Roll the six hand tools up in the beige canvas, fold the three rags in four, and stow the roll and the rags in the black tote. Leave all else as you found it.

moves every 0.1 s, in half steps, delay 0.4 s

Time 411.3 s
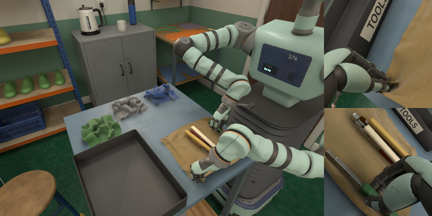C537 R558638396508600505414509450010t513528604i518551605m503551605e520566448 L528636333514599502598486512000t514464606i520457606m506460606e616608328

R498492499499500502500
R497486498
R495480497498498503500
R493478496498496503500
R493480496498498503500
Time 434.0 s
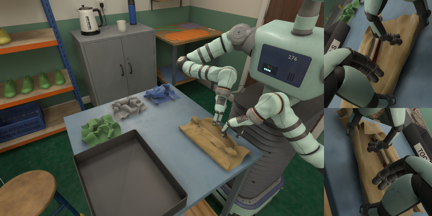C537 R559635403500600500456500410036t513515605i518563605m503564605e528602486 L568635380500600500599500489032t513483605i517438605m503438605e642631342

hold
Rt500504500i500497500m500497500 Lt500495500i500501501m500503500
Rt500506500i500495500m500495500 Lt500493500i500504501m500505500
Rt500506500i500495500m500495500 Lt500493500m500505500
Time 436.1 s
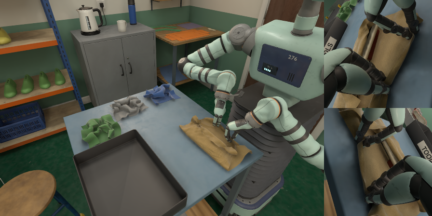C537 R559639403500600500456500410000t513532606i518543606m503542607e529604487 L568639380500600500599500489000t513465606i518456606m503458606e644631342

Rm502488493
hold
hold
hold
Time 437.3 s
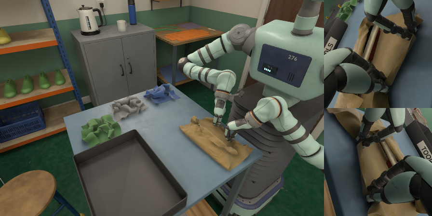C537 R559638403500600500456500410000t513534606i519543606m503542607e529604486 L567638380500600500599500490000t513464605i519456606m503459605e644631342

R478462486504500493500 L485468490504500493500
R475464484505500492500 L481472488505500492500e462484493
R471468482505500492500 L478474486505500492500e462482493
R469470481505500492500 L476474485505500492500e462476488
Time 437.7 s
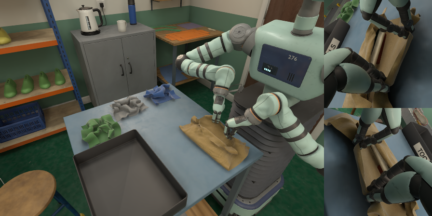C537 R556631402503600502456503410000t513534606i519543606m503542607e526599484 L566633379503600502599497490000t513463605i519456606m503459605e639629341

R468470483505500492500 L476476485505500492500e465474485
R468472483506500490500 L476478485505500492500e466474486
R466476479506500490500 L475480484506500490500e467476489
R464480478505500492500 L471484482506500490500
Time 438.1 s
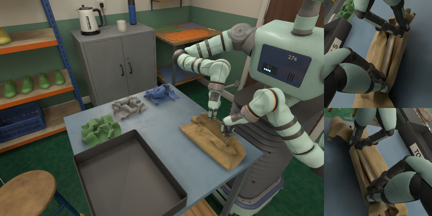C537 R550624398510599506456509411000t513534606i519543606m503542607e522591481 L561627376510599506599491489000t513463605i519456606m503459605e631626340

R463482477505500492500 L471486482505500492500
R463484477505500492500 L471486482505500492500
R464486478505500492500 L472488480505500492500
R464490478505500492500 L471492482505500492500
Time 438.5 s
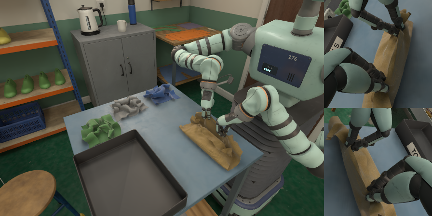C537 R543619393517598511457517411000t513534606i519543606m503542607e519585479 L555623373517598511598484489000t513463605i519456606m503459606e623620336

R463494477506500490500 L471494482506500490500e472484506
R463496479506500490500 L471498482506500490500
R468498480505500492500 L475500484505500492500
R475500484505500492500 L478498486504500493500
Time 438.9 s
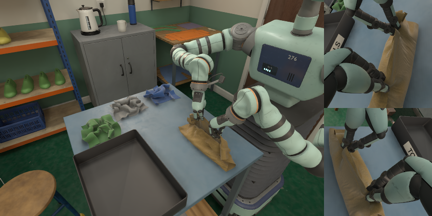C537 R534616388524596515459524412000t513534606i519543606m503542607e518582475 L548621369524596515597477488000t513463605i519456606m503459606e617615334

R483500489504500493500 L485498490504500493500
R488496493 L492498495
R495496497500500500500 L498498496
L501498498500500500500
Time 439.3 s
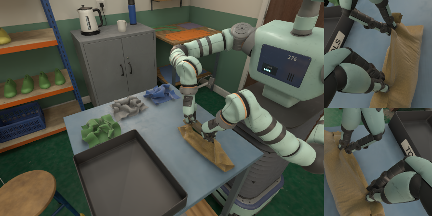C537 R526616383532593520462532413000t513534606i519543606m503542607e518581469 L542621365532593520594470487000t513463605i519456606m503459606e611611335

hold
hold
R497502498501500498500 L500500500500500500500
R493506496 L497504498501500498500
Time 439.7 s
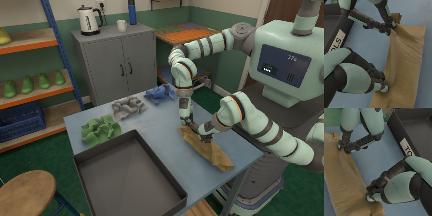C537 R524617382534591521462534414000t513534606i519543606m503542607e518580466 L540621364534591521594468486000t513463605i519456606m503459606e609609335

R492510495502500497500 L493508493502500497500
R488516493503500495500 L491512492503500495500
R484520492503500495500 L488514493504500493500
R483524489503500495500 L486516492504500493500
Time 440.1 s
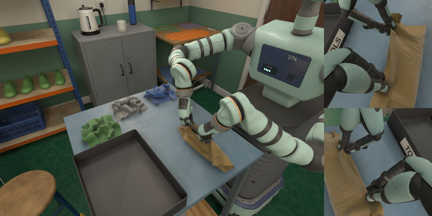C537 R523617382535591522463535414000t513534606i519543606m503542607e518580466 L539622364535591522594468486000t513463605i519456606m503459606e609609335

R485528490504500493500 L488520490503500495500
R488528493504500493500 L489520491503500495500
R492528495506500494500 L492518495504500493500
R493526496505500496500 L493518496503500495500
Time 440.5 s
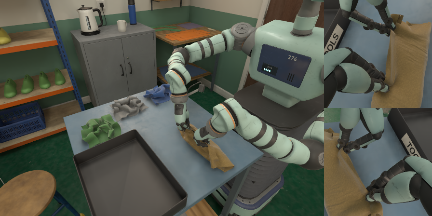C537 R520622380539589524464538415000t513534606i519543606m503542607e519582463 L537625362539589524592464485000t513463605i519456606m503459606e607608337

R495522497502500497500 L496514495502500497500
R498518499502500497500 L498510499502500497500
R502516501 L500508500502500497500
R503516502501500498500 L500508500502500497500
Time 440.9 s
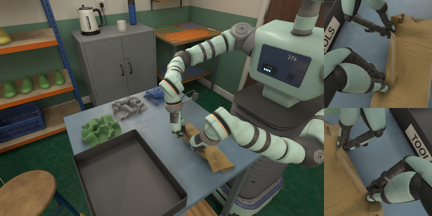C537 R518629378544586527467544417000t513534606i519543606m503542607e521585459 L534630360544586527590459484000t513463605i519456606m503459606e605607338

R505514503502500497500 L502506501
R505512503 L503504499501500498500
R507508504501500498500 L504504500
R508504505 L506504501e499504509
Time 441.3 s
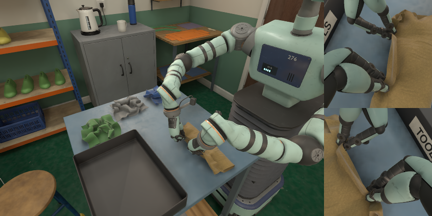C537 R517634378546584529468546417000t513534606i519543606m503542607e522588456 L533633360547584529588457483000t513463605i519456606m503459606e604607340

R510502506 L508502503e499506509
R510502506 L507500504500500500500
R507502504
L502498501
